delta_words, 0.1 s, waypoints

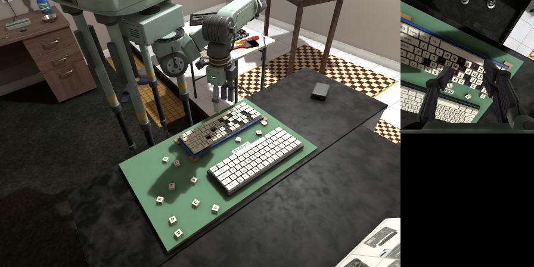R 22 526 689, 1 100 1, 54 -1 84, 60. Base. Camera 635, -7 69 72, 100 10 0

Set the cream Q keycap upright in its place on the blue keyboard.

R left 29 down 6 near 25 ccw 1 close 26 B500500500
